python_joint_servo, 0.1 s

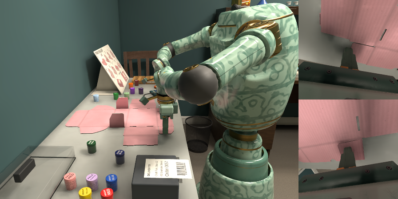R joints 79 34 -93 119 94 -88 109, 385 -69 800, -1 20 -98, 4 -98 -20, 0. L joints 82 47 -97 126 97 -98 114, 372 175 800, 0 0 -100, 5 -100 0, 0. Torso joints 266. Base. Camera 396 954 1207, 5 -94 -33, -100 -4 -1
right.servo_j([1.371, 0.598, -1.625, 2.070, 1.639, -1.541, 1.903])
right.gripper.move(0.000)
left.servo_j([1.425, 0.820, -1.696, 2.203, 1.686, -1.704, 1.996])
left.gripper.move(0.000)
torso.move(0.266)
base.move(0.000, 0.000, 0.000)

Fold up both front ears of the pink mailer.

right.servo_j([1.359, 0.595, -1.626, 2.057, 1.629, -1.531, 1.890])
left.servo_j([1.400, 0.835, -1.698, 2.192, 1.655, -1.685, 1.967])
